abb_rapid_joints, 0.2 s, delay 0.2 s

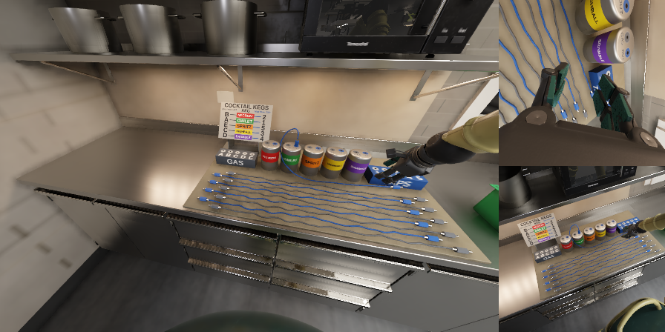R joints 163 20 -16 121 -2 -4 101, 706 -455 202, 59 -2 -81, 66 -57 49, 55. Torso joints 660. Base. Camera 137 12 603, 80 10 -60, 13 -99 0
MoveAbsJ [163.2,20.5,-16.1,120.6,-1.9,-3.6,101.0], vmax, fine, tool0;
g_MoveTo 55.2;
Set_torso [659.6];
Set_base [0.0,0.0,0.0];

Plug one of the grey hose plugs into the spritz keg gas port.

MoveAbsJ [157.6,25.9,-18.4,105.6,-11.9,-24.6,93.2], vmax, fine, tool0;
